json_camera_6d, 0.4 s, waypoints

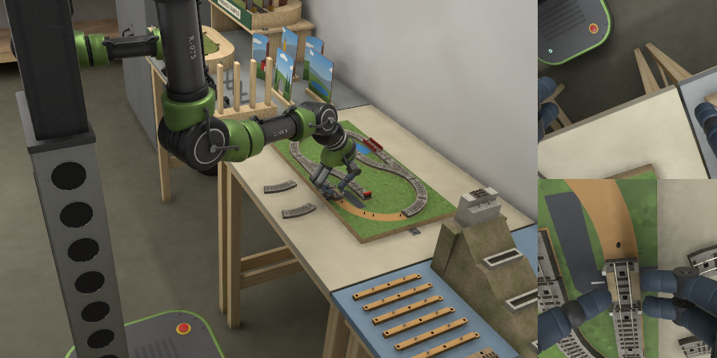R 166 31 1373, -2 83 56, -90 23 -37, 21, tips 0 -20 129, 12 18 131, -12 18 131. L -210 -195 1519, -5 83 56, 8 -55 83, 116, tips 0 67 145, 12 -66 146, -12 -66 146. Base. Camera 1663, 4 -83 -55
{"right": {"position": [0.166, 0.031, 1.373], "rotation": [0.433, 0.511, -0.742, -0.901, 0.226, -0.370], "gripper": 0.021, "thumb": [0.000, -0.020, 0.129], "index": [0.012, 0.018, 0.131], "middle": [-0.012, 0.018, 0.131]}, "left": {"position": [-0.210, -0.195, 1.519], "rotation": [-0.996, -0.080, 0.038, 0.076, -0.553, 0.830], "gripper": 0.116, "thumb": [0.000, 0.067, 0.145], "index": [0.012, -0.066, 0.146], "middle": [-0.012, -0.066, 0.146]}, "base": [0.000, 0.000, 0.000]}

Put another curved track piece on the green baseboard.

{"right": {"position": [0.159, 0.013, 1.356], "rotation": [0.303, 0.539, -0.786, -0.953, 0.151, -0.263], "gripper": 0.036, "thumb": [0.000, -0.027, 0.129], "index": [0.012, 0.026, 0.131], "middle": [-0.012, 0.026, 0.131]}, "left": {"position": [-0.210, -0.195, 1.519], "rotation": [-0.996, -0.080, 0.038, 0.076, -0.554, 0.829], "gripper": 0.116, "thumb": [0.000, 0.067, 0.145], "index": [0.012, -0.066, 0.146], "middle": [-0.012, -0.066, 0.146]}, "base": [0.000, 0.000, 0.000]}
